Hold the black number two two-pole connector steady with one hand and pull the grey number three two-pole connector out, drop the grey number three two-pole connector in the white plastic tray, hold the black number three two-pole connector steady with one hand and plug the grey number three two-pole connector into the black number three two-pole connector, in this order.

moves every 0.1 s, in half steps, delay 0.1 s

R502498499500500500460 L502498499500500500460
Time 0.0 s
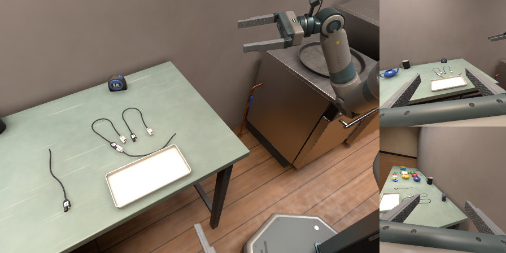C550 R540599430401516500500496600128e654656410 L487607276463514592592496538128e566661199

R496500498500500500460 L502498499500500500460
R489502498499502498460 L502498499500500500460
R473506499498502494460 L502500499500500500460
R454510500497504488460 L500500500500500500460
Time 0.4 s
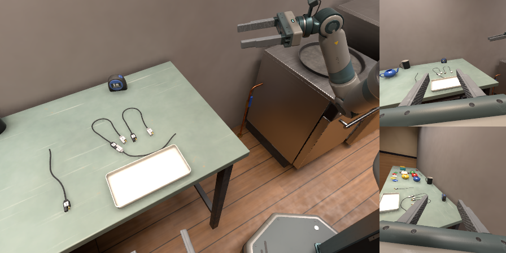C550 R538599430401517501500497600054e652656411 L487607276463514592592496538048e566661199

R430518499493506483473 L496502508499498498476
R408524496493510478500 L491506518496496498500
R396530493490512475500 L481514537493494497500
R390532490491512472500 L474520551491492494500
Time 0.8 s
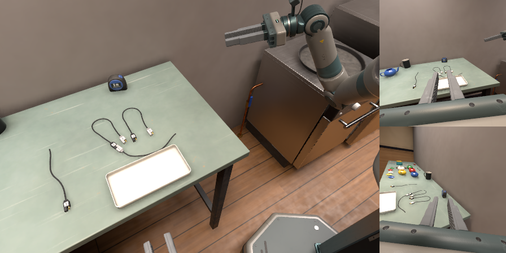C550 R524603429404528504505501600027e640651422 L485608279461516591592496540024e564661201

R389536485490512471500 L466524564490490492500
R388538481490514468500 L462526569487488492500
R390540475489514466500 L460530573486486490500
R391540470488514465500 L459530571486486490500e463494566
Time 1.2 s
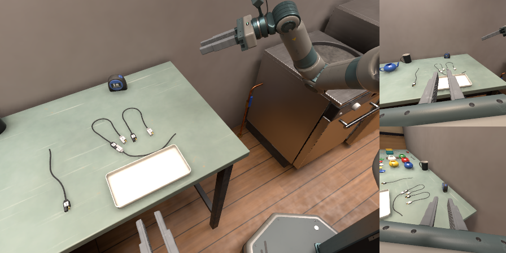C550 R504610427412546509513505599027e619641435 L479613291457525587589494546024e558660209

R393542463488514465500 L460530573486486490500e464494572
R397544458488516465500 L461528572487486492500
R400546452488516465500 L461530572484486491500
R403546445487514463500 L460528570484486491500
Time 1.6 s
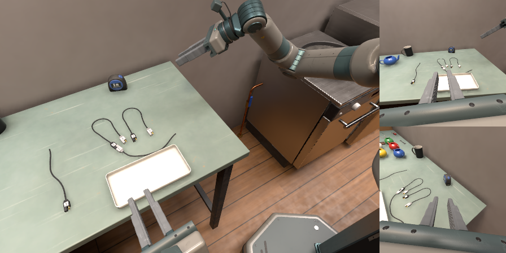C550 R485619420424564513524509597027e594631439 L471619304452534581584493553024e552659221

R404546437485514464500e348460464 L459530571486486490500
R407546433485514464500e362442470 L461528572487486492500
R412548429487514466500e374428474 L461530572487486492500
R417548426488514465500e380424468 L461528572487486492500
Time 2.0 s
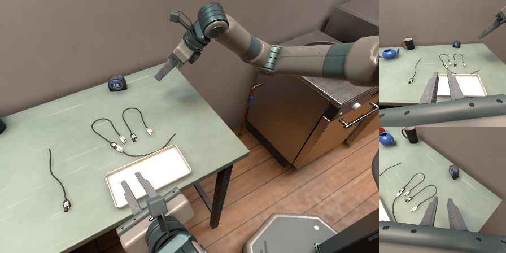C550 R468627410441580513534510593027e569623434 L464624317448543573579494560024e547656233

R422548420487514466500e383430455 L461532572486488490500
R424546416487514466500e386436442 L462534569486488490500
R428548414487514466500e388450423 L464538568487488492500
R431548409487512466500e390460408 L465538567487486492500
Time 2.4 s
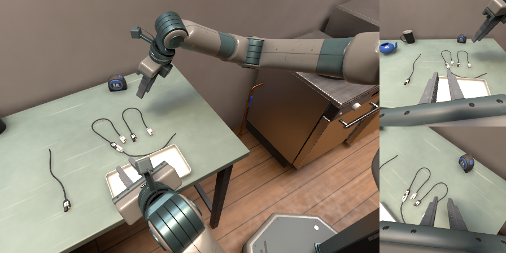C550 R455636397461591511545508589027e549611425 L457630329446552566575494566024e543652245

R435548404488512467500e394458400 L465540567487486492500e476470557
R439548401488514467500e399460389 L465542567487488492500e461458536
R441546402489514469500 L464544565487488492500e450446519
R445546400487514470500 L464542565487488492500e444438514
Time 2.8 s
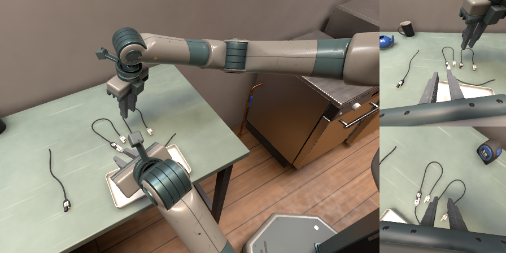C550 R444645382481598507553504585027e532604407 L450638341444560557569496572024e537646253

R453542404488512472500 L464542565487488492500e443430519
R460536416490510475500 L465542567487488492500e447426528
R471526432493506483500 L467540563488488493500e451424535
R482518452495504489500 L472536555490490492500e459428540
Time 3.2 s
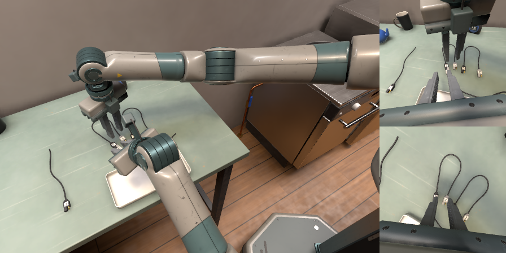C550 R436652368498600501559500581027e520598386 L444646353443567548563499577024e528634257

R492510470 L477528542492492496500e469440536
L484518530495494496500e478454529
R502498492500500500500 L491510516e488472518
Le492484510
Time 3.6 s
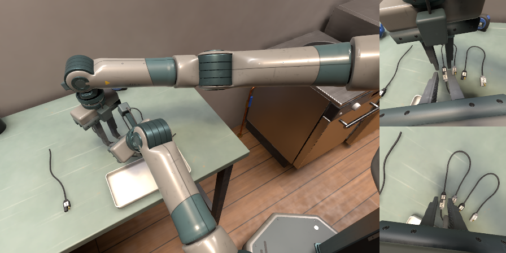C550 R434654365500600500560500580027e518596380 L440650360443570542560500580024e524625262

hold
hold
hold
R503498498
hold
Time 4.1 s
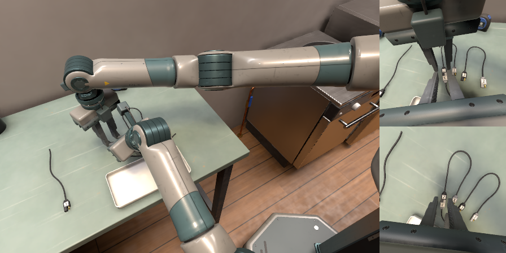C550 R434654364500600500560500580027e518595380 L440651360443570542560500580024e524625262

hold
L502494496
hold
L503494498
L503496498
hold
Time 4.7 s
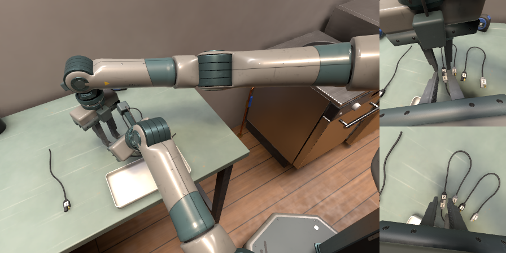C550 R434654364500600500560500580027e518595380 L440650360443570543560500580024e524625262

hold
R502504499 L498506501
R499512503 L494514506e493486507
R497524507 L492528510499500498500e490480507
R496532508 L489536509e487474502
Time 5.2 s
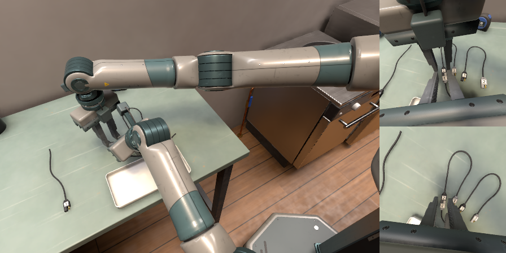C550 R433656365500600500560500580027e518595379 L439652361443571542560500580024e523623263

R497536507 L493542504e489480498
R498532504 L498538501e490484492
R501524502501500502500 L502526499e490486492
R502514499 L503516498e491488494
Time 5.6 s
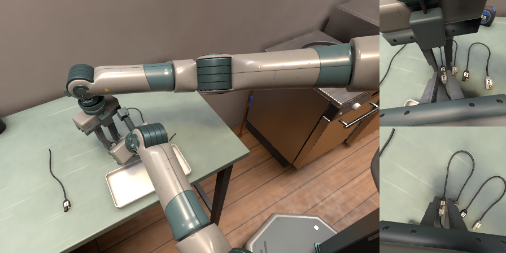C550 R432661366501600500560500580027e517596377 L438659362443571542560500580024e522621262

R504506499 L502508496e495490496
hold
hold
hold
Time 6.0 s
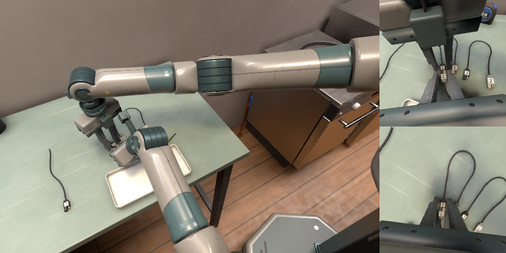C550 R432663366500600500560500580027e518597377 L438661362444571542560500580024e520620260

hold
hold
R508496497
R509496496
R509496496
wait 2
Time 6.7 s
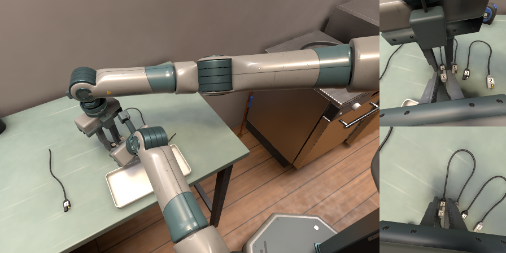C550 R433663366500600500560500580027e518598378 L438661362444571542560500580024e520619260

hold
R502498499500500500473 L502498499501500502476
R499498498 Le496492498
hold
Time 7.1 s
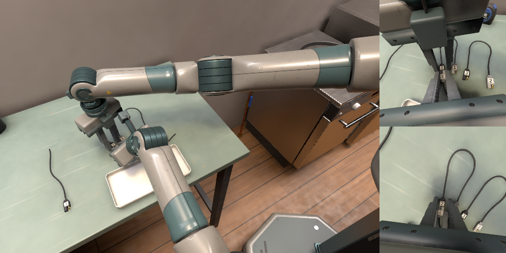C550 R433663366500600500560500580017e518598378 L438661362443571542560500580016e520620261

L502498496
hold
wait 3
L507498496
L510498493
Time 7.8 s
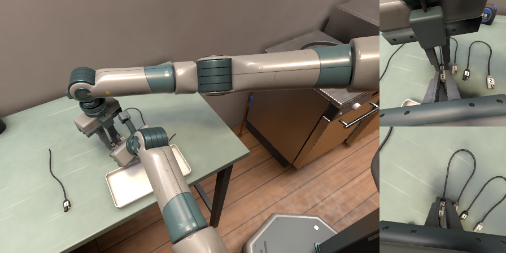C550 R433663366500600500560500580016e517597377 L438661362443570542560500580016e520619260

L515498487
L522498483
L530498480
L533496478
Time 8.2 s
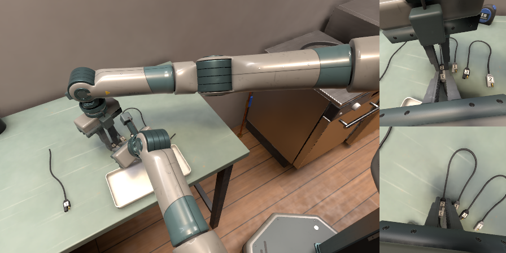C550 R433663365502600499560500580016e517597376 L439661360442569543560500580016e520620257

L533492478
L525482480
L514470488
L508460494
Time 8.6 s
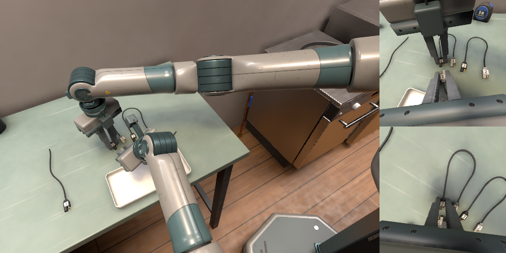C550 R432663366500600500560500580016e517597377 L444659357443570542560500580017e520622253

L505460497
L503466498
hold
L502490499
